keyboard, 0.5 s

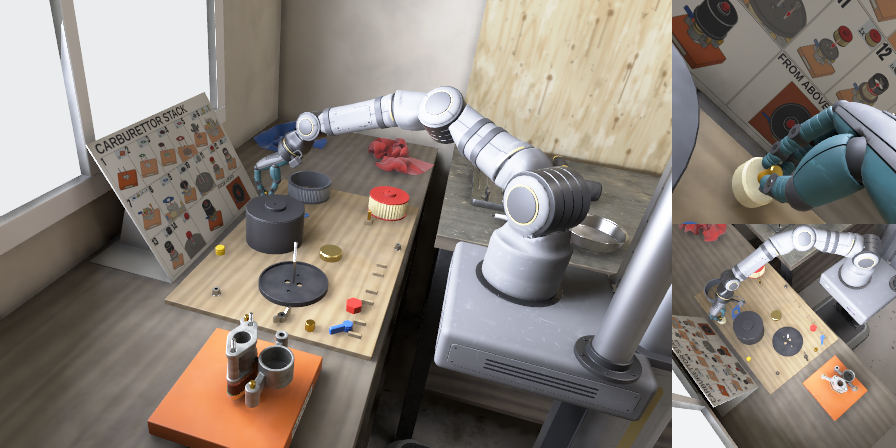R -123 546 1094, 0 100 0, -95 0 31, 4, tips 13 30 104, 20 46 106, 5 47 105. Base. Camera 1430, 4 49 87, 100 -9 0

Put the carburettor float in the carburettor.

> d9 r76 s71 e8 x4 thumb 1 1 -1 index 0 -1 -1
